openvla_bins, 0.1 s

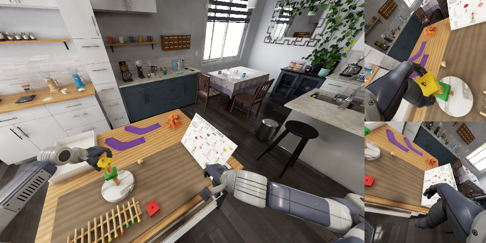R 122 261 506, 0 80 61, -26 -58 77, 70, tips 15 5 125, 24 90 126, 6 89 125, -10 40 66, -22 39 60. L -414 216 644, -3 78 62, -20 60 -77, 60, tips 16 -8 124, 24 -84 125, 7 -83 126, -10 -43 56, -22 -42 51. Base. Head 0 37. Camera 1706, 0 -79 -61

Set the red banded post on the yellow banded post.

128 128 128 128 128 128 185 128 128 128 128 128 128 128 128 128 128 128 128 128 128 128 128 128 128 128 128 128 196 128 128 128 128 128 128 128 128 128 128 128 128 128 128 129 128 128 128 128 128
